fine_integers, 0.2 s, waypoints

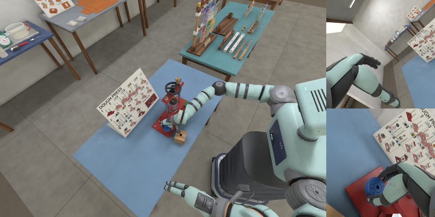R 681 -103 57, 0 1 -100, 99 -16 -1, 43, tips 13 10 104, 18 66 105, 3 66 105. L 547 313 500, 40 -9 -91, -89 19 -41, 81, tips 13 10 103, 18 -89 104, 3 -89 105. Base. Camera 571 360 1019, 15 -53 -83, -98 -19 -5
68142,-10320,5667,-23802,-20351,-41,4279,1331,1037,10432,1796,6600,10517,326,6552,10517,54668,31344,49961,-17861,22095,-4739,8060,1289,1041,10324,1809,-8927,10409,345,-8918,10523,0,0,0

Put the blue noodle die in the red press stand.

68158,-10320,5397,-23799,-20360,-44,2803,1431,3145,10034,1709,5261,10305,392,5651,10309,54645,31350,49968,-17858,22094,-4731,8053,1314,1015,10339,1800,-8943,10465,350,-8936,10520,5,-9,2
